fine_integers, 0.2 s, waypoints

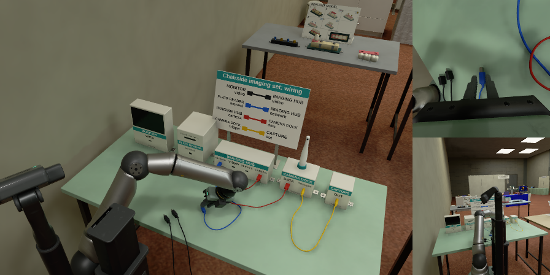R -206 -417 38, 57 -1 -82, -62 -67 -42, 18. Base. Camera -628 433 1071, 36 -72 -59, -90 -44 0
-20598,-41686,3836,-25501,11475,-8024,1775,0,0,0

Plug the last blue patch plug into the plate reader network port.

-20656,-41708,2993,-24860,11459,-8189,1775,-61,-3,0
